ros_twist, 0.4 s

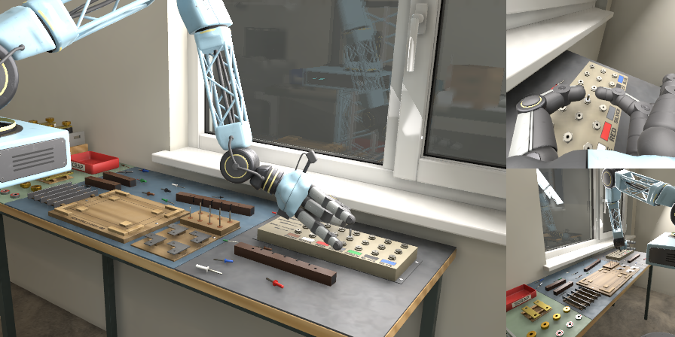R 598 -520 80, 30 -88 -37, -93 -36 11, 15, tips 0 -21 158, 30 122 159, 0 18 160, -30 120 161. Camera -449 -945 509, 80 53 -27, 55 -83 2

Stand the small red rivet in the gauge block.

twist: {linear: {x: 0.001, y: 0.003, z: 0.007}, angular: {x: 0.05, y: 0.04, z: 0.02}}
gripper: {position: 0.015}
thumb: {thumb_x: 0.000, thumb_y: 0.000, thumb_z: 0.000}
index: {index_x: 0.000, index_y: 0.000, index_z: 0.000}
middle: {middle_x: 0.000, middle_y: 0.000, middle_z: 0.000}
ring: {ring_x: 0.000, ring_y: -0.002, ring_z: 0.002}
